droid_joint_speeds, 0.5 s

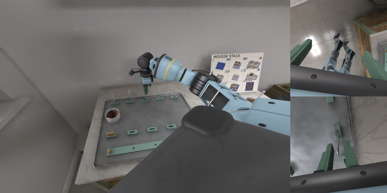R joints 87 50 -59 78 73 -99 -37, 562 -397 104, 0 0 -100, 86 -51 0, 22. L joints 144 74 -86 129 122 -111 91, 303 332 335, -1 0 -100, 49 -87 -1, 110. Torso joints 454. Base. Head -39 42. Camera 150 -53 536, 57 -47 -67, -64 -77 0

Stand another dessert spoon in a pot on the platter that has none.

[-0.03, 0.00, -0.01, -0.01, -0.01, 0.03, -0.01, 0.80, 0.00, 0.00, 0.00, 0.00, 0.00, 0.00, 0.00, 0.00, 0.000, 0.000, 0.000, 0.000, 0.00, 0.00]
